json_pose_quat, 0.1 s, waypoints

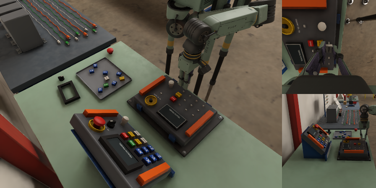R 461 251 115, 0 0 -100, -100 3 0, 19. Base. Camera 962 545 716, -41 -49 -77, -74 67 -3
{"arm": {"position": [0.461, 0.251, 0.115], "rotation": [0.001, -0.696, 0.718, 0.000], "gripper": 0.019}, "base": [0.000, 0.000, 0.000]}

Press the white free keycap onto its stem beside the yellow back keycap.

{"arm": {"position": [0.461, 0.251, 0.087], "rotation": [0.000, -0.697, 0.717, -0.001], "gripper": 0.000}}
